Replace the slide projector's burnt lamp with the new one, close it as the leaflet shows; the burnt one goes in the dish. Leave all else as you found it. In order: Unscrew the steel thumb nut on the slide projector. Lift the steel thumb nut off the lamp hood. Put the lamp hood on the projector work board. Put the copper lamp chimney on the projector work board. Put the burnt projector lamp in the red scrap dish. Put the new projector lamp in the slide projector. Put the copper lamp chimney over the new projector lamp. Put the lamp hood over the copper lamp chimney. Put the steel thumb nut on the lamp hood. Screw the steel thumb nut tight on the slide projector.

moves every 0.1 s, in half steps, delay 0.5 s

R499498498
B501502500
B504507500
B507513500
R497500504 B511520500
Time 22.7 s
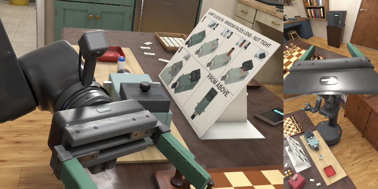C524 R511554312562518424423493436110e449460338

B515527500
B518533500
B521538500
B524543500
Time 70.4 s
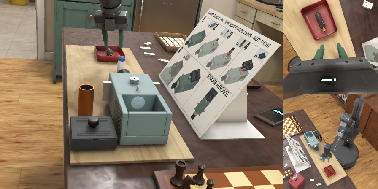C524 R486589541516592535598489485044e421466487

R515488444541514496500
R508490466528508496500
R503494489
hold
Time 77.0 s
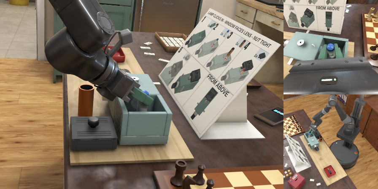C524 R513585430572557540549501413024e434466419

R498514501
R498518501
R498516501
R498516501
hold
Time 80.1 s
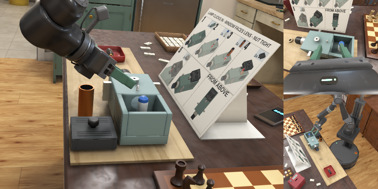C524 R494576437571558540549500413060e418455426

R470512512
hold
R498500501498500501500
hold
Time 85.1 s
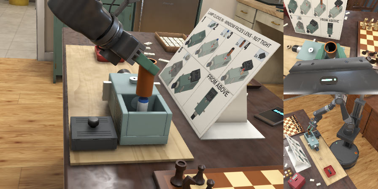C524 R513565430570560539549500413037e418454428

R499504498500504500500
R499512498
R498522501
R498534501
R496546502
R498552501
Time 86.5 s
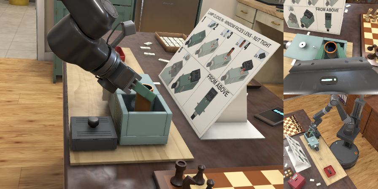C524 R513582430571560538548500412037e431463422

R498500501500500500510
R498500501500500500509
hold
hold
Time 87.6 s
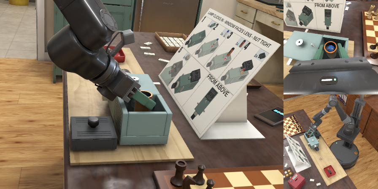C524 R513586430570560538548500412046e433465421

R421490464500498500500
R412514462502496499500
R413536463
R421548468500498500500
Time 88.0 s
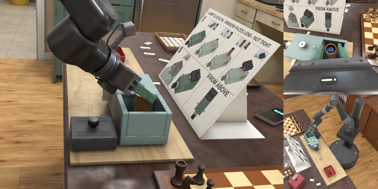C524 R512578430570560538548500412046e426459423

R434546475
R451536481500498500500
R475520491
R492506498
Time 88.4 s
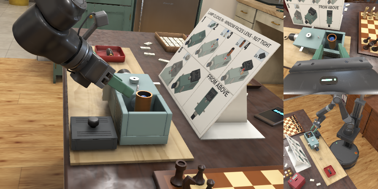C524 R494578422570559540549500413050e419457416

hold
hold
R506518506
R513536511
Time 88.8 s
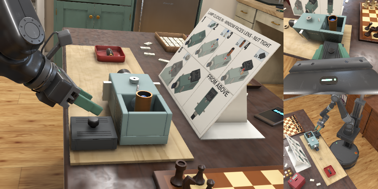C524 R482587417570559540550500413050e421461407

R516544512
R515538510499502498500
R508522507
hold
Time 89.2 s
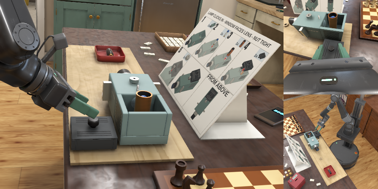C524 R482589417570559541550500413050e422462407

hold
R498500501500500500462
hold
hold
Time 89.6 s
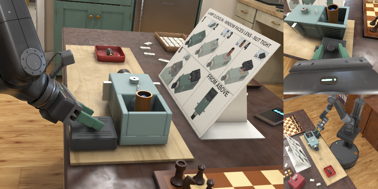C524 R485597419570559540549500413050e430469403

hold
hold
hold
hold
hold
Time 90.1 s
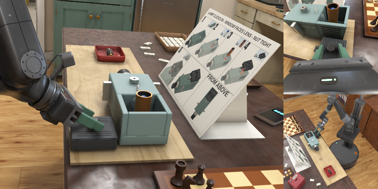C524 R485597419570559540549500413038e430469403

R498472501
R498440501
R498416501
R498404501
R504400503
R513404507
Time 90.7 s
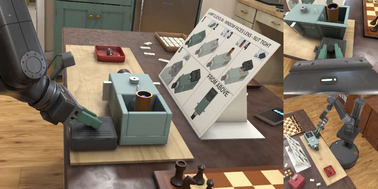C524 R485597419570559540549500413025e428467404

R539424517
R564450529
R582474537
R588492538
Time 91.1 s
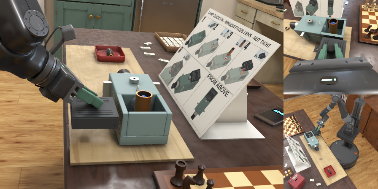C524 R485578419570559540549500413025e412454417

R581506535
R567514529
R539524517
R513532507
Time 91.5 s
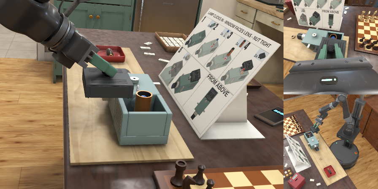C524 R495564423570559540549500413025e409451426

R498526501
R497512499
hold
hold
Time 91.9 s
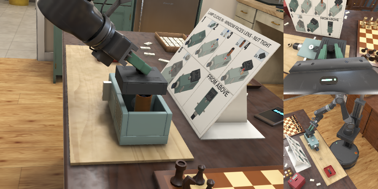C524 R512566430570559540550500413025e420455427

hold
R496502502
R496504502502502499500
R498508501
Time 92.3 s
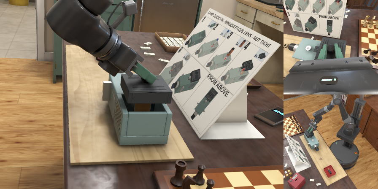C524 R513571430570559540549500413025e423457426

R497510499
R498512501
R498512501
R498514501
R498512501
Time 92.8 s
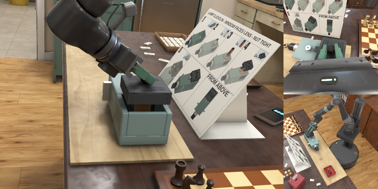C524 R513572430571559540549500413025e424458425

R498506501
hold
hold
R498500501500500500510
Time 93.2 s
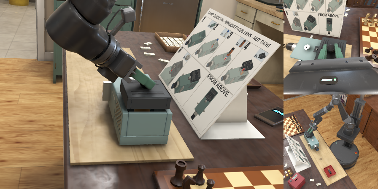C524 R513575430571559540549500413025e426459424

R498500501500500500508
hold
hold
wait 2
R498484501
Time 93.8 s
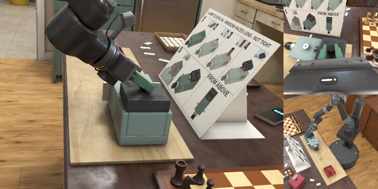C524 R513576430571558540549500413025e427460424

R498456501
R494448510492490502507
R490464524481472506500
R491486533472458507500
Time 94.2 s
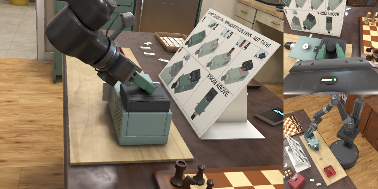C524 R513576430571558540549500413033e427460424

R490500535467452507500
R486506537465450508500
R486506537465450508500
R487508535465450508500
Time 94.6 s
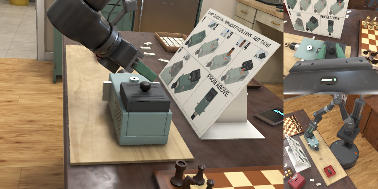C524 R512568432566563542557496418033e420455428

R488510532466450509500
R488510532466450509500
R486510533465450508500
R486510533465452508500
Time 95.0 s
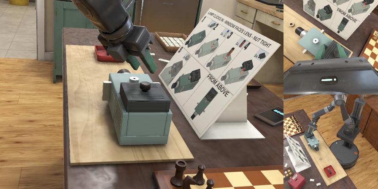C524 R509568440545577545583482448040e421455434

R488512532465452508500
R490514531465450508500
R490516531465450508500
R489514529467450507500
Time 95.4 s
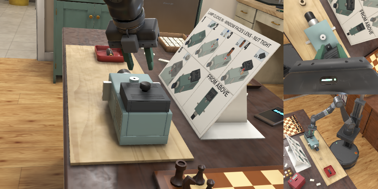C524 R507571447523590536597480488040e425456441

R489514526467452507500
R493510520475464505500
R494504510488482502500
hold
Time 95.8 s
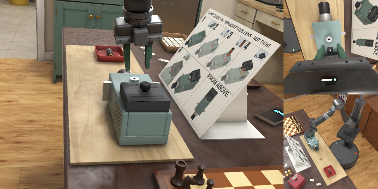C524 R505574454507598517595488529040e428459450

R497498499
hold
R498508501
R497524499
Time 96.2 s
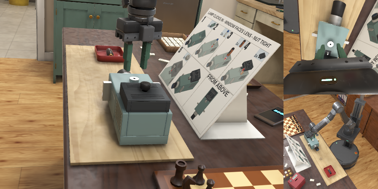C524 R504577458500600500584500554040e430461457

R497534499
R497536499500502500500
R497528499
hold
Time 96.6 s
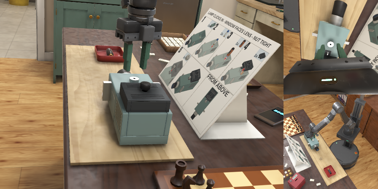C524 R504577458500600500584500554040e431462457

hold
hold
R498500501500500500473
hold
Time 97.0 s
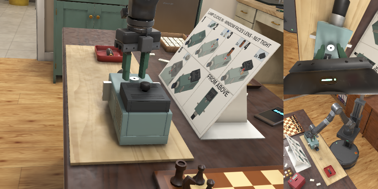C524 R504585458500600500585500553040e435464458

hold
hold
hold
hold
